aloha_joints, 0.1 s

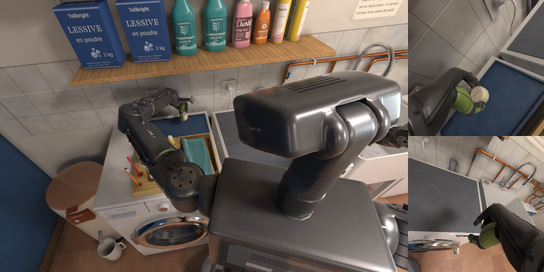R joints 49 79 -39 128 70 -70 50, 426 -286 213, 0 18 -98, 100 1 1, 13, tips 15 27 125, 15 67 126, 6 44 74, -9 40 66, -21 39 60. L joints 95 56 -117 64 93 -35 14, 619 465 97, 0 2 -100, -100 -7 0, 39, tips 15 -19 125, 24 -73 126, 7 -74 125, -10 -42 56, -22 -42 51. Torso joints 466. Base. Camera -166 101 788, 67 21 -72, 26 -96 -5
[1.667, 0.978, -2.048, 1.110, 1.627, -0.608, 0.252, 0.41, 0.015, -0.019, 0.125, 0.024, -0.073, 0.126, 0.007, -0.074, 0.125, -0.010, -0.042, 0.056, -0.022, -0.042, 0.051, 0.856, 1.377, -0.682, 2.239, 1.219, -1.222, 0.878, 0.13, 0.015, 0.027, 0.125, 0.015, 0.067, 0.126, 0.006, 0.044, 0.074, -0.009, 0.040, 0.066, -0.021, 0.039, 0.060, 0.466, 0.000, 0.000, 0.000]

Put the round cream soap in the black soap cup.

[1.740, 1.062, -2.086, 1.298, 1.490, -0.629, 0.397, 0.26, 0.016, -0.033, 0.122, 0.023, -0.065, 0.124, 0.006, -0.066, 0.123, -0.011, -0.042, 0.056, -0.021, -0.042, 0.051, 0.856, 1.376, -0.682, 2.238, 1.218, -1.223, 0.878, 0.13, 0.015, 0.027, 0.125, 0.015, 0.066, 0.126, 0.006, 0.043, 0.073, -0.009, 0.040, 0.066, -0.021, 0.039, 0.059, 0.466, 0.000, 0.000, 0.000]
